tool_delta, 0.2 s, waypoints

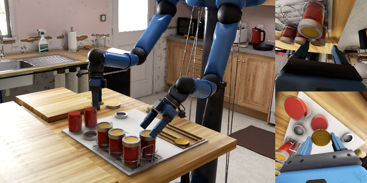R -189 527 1494, 0 100 0, 9 0 100, 63. L 49 517 1153, -63 73 -26, 38 0 -93, 76. Base. Camera 669, 0 30 95, 100 -1 0

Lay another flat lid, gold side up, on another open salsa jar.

R520498505500500501497 L500500501500500500500 B500500500
